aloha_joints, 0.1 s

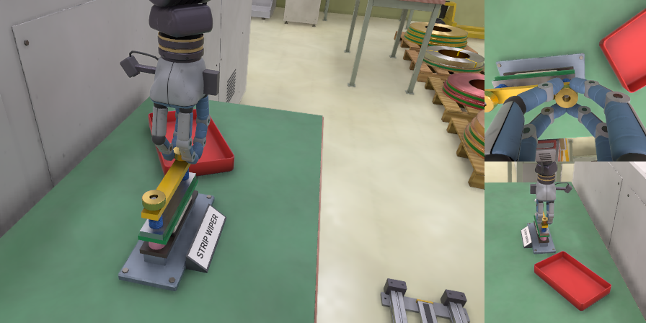R joints 34 27 106 1 47 60, 744 -295 124, 1 1 -100, -8 -100 -1, 7, tips 19 -9 146, 18 14 146, -18 7 146, -18 -6 146. Torso joints 340. Base. Camera 578 185 433, 13 -83 -54, -98 -19 6
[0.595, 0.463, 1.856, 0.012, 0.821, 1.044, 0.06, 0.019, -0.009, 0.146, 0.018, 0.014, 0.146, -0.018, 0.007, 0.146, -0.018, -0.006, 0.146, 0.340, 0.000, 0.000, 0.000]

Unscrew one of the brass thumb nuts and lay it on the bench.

[0.593, 0.464, 1.850, 0.008, 0.825, 0.551, 0.00, 0.019, -0.005, 0.144, 0.018, 0.007, 0.144, -0.018, 0.000, 0.143, -0.018, 0.002, 0.143, 0.340, 0.000, 0.000, 0.000]
